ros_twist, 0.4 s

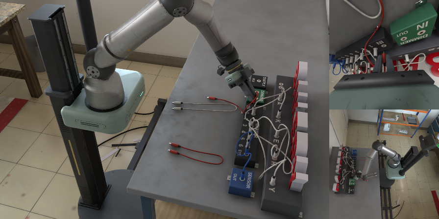R 585 160 911, 63 -32 -71, 46 89 0, 11. Base. Camera 589 -947 1764, -24 72 -65, 96 28 -4

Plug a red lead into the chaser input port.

twist: {linear: {x: 0.007, y: 0.001, z: -0.027}, angular: {x: 0.00, y: 0.00, z: 0.00}}
gripper: {position: 0.000}
cmd_vel: {linear: {x: 0.000, y: 0.000}, angular: {z: 0.000}}
